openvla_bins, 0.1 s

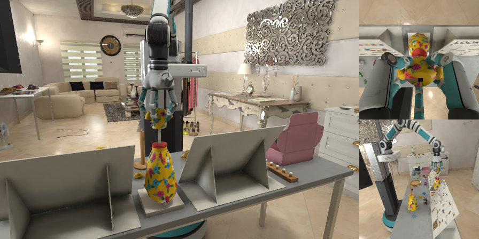R -69 -15 700, -2 97 24, -85 -14 51, 45, tips 0 -34 146, 35 -12 146, 20 27 146, -14 19 146, -29 -9 146. Base. Camera 493, 1 -97 -24

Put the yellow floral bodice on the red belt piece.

128 135 130 128 128 128 49 128 128 128 128 128 128 128 128 128 128 128 128 128 128 128 128 128 128
